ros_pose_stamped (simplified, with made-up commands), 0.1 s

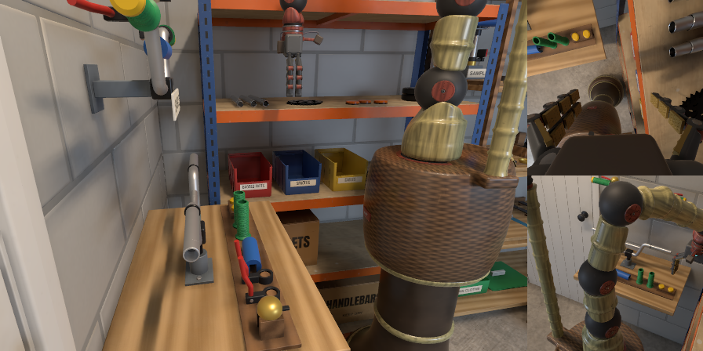R 430 -163 349, 0 0 -100, 0 -100 0, 132. Base. Camera 547 906 435, -2 -95 -32, -100 3 0
pose: {position: {x: 0.4305, y: -0.1632, z: 0.3486}, orientation: {x: -1.000, y: 0.000, z: 0.002, w: 0.002}}
gripper: {position: 0.1320}
base: {forward: 0.0000, left: 0.0000, turn_left: 0.000}

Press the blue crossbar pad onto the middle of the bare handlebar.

pose: {position: {x: 0.4297, y: -0.1617, z: 0.3491}, orientation: {x: -1.000, y: 0.000, z: 0.002, w: 0.001}}
base: {forward: -0.0134, left: 0.0205, turn_left: 0.000}
